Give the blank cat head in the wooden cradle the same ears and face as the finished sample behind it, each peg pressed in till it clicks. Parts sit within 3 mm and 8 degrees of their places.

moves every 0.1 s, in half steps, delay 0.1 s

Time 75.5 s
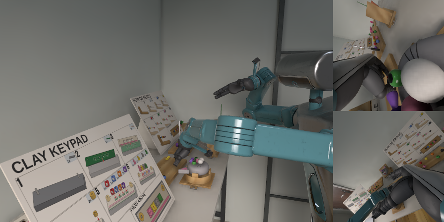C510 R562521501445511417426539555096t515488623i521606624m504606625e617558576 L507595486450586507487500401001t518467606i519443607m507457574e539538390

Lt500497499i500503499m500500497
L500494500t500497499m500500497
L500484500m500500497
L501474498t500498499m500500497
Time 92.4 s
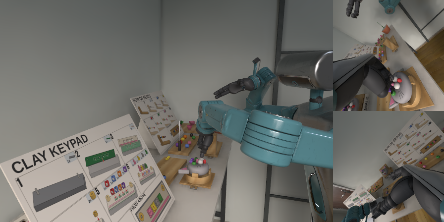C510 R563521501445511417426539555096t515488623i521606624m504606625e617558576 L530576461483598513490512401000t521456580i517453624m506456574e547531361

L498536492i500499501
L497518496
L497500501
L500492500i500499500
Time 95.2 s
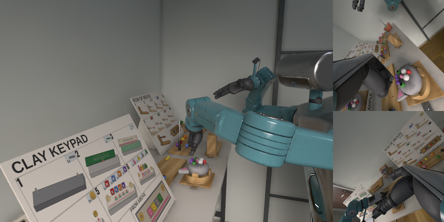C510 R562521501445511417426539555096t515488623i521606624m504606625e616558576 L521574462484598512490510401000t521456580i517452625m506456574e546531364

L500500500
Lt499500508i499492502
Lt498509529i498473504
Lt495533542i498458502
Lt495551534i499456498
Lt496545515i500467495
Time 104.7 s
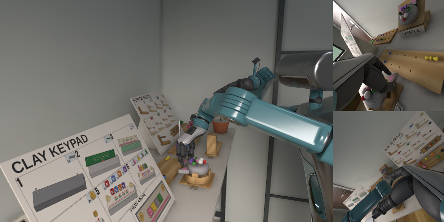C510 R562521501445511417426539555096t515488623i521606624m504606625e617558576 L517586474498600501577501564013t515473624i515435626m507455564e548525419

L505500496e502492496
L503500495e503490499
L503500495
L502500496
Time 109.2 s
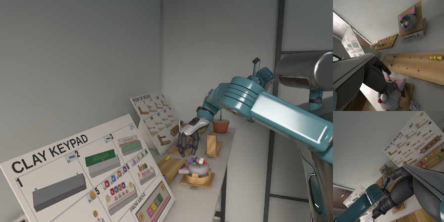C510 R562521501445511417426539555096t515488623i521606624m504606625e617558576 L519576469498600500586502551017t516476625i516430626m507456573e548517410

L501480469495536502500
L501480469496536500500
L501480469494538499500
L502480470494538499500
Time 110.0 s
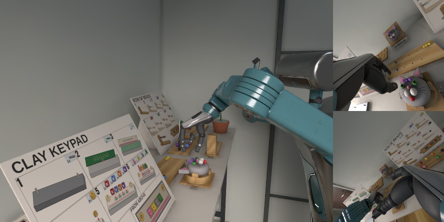C510 R562521501445511417426539554096t515488623i521606624m504606625e617558576 L520567455495600493600505494017t516476625i516430626m507456574e549511382

L502482470494538499500
L502482470496538500500
L502480467496538500500
L502480467494536499500
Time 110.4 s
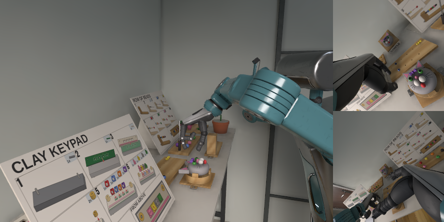C510 R562521501445511417426539554096t515488623i521606624m504606625e617558576 L520563448492599491594504467017t516476625i516430626m507456574e551514369

L502480470494536499500
L502480471496538500500
L501480469496538500500e520510449
L501482469496534500500e519508460
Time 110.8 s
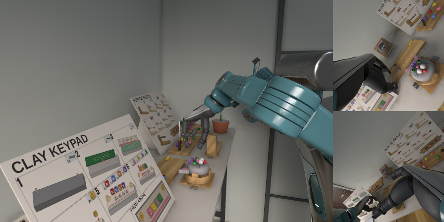C510 R562521501445511417426539555096t515488623i521606624m504606625e617558576 L520558441490599489582502442017t516476625i516430626m507456574e555517358

L501482473496526500500e512512468
L499488481496518500500e505512482
L498494490e504502493
hold
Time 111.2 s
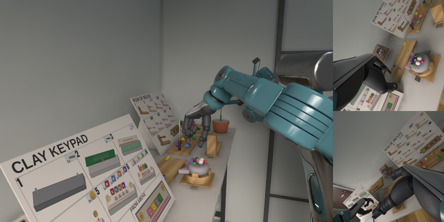C510 R562521501445511417426539555096t515488623i521606624m504606625e617558576 L520555436487599488570500429017t516476625i516430626m507456574e556519353

L501500498500500500500
hold
L500500500
hold
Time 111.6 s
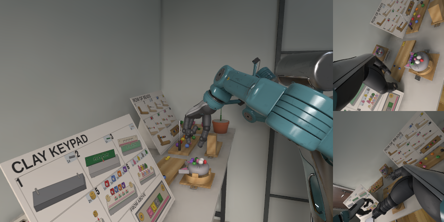C510 R562521501445511417426539555096t515488623i521606624m504606625e617558576 L520555436487599488570500429017t516476625i516430626m507456574e557518353

hold
hold
hold
hold
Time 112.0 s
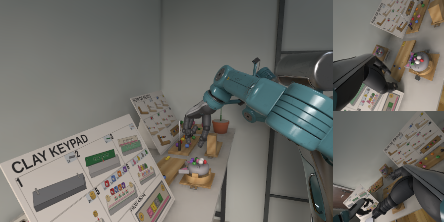C510 R562521501445511417426539555096t515488623i521606624m504606625e617558576 L520555436487599488570500429017t516476625i516430626m507456574e557518353

hold
hold
hold
hold
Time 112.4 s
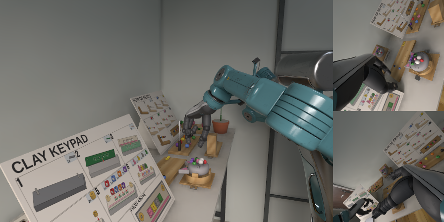C510 R562521501445511417426539555096t515488623i521606624m504606625e617558576 L520555436487599488570500429017t516476625i516430626m507456574e557518353

done
